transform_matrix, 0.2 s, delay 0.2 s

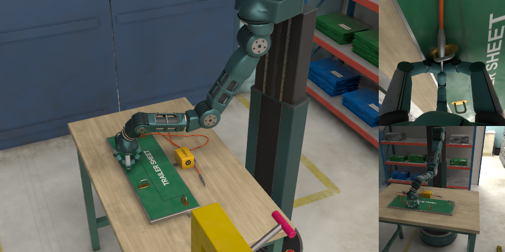R 496 -268 839, -1 0 -100, -40 92 0, 5, tips 0 -11 137, 10 6 137, -9 5 137. Base. Camera 1452 1102 2148, -57 -60 -56, -73 69 0
matrix: -0.918 -0.398 -0.006 0.496 -0.398 0.918 0.001 -0.268 0.005 0.004 -1.000 0.839; gripper: 0.005; thumb: 0.000 -0.011 0.137; index: 0.010 0.006 0.137; middle: -0.009 0.005 0.137
base: 0.000 0.000 0.000

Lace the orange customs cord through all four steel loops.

matrix: -0.918 -0.398 -0.007 0.496 -0.398 0.918 0.002 -0.268 0.005 0.004 -1.000 0.838; gripper: 0.000; thumb: 0.000 -0.006 0.133; index: 0.002 0.002 0.132; middle: -0.002 0.001 0.132
